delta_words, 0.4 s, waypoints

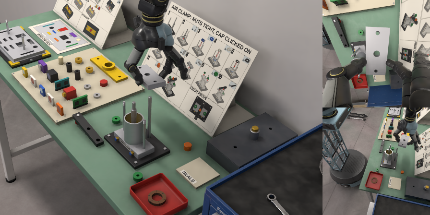R -1 781 1210, 0 100 0, 89 0 45, 51, tips 0 -38 175, 30 108 170, 0 36 177, -30 96 175. Base. Camera 981, 2 60 80, 100 -4 0

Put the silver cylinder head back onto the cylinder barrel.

R right 28 up 14 near 67 ccw 10 close 15t500536487i500501500m500448476r500500500 B500500500
